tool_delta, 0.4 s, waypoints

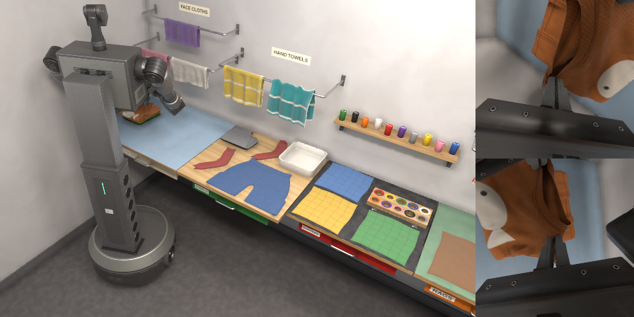R -570 1197 2199, 4 84 55, 46 -50 73, 6. L -679 1197 2272, -2 89 45, -31 42 -85, 3. Base. Camera 2112, 2 60 80, 100 -3 0

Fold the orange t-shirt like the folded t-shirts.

R500500500500500500499 L500499501500500500503 B473500514
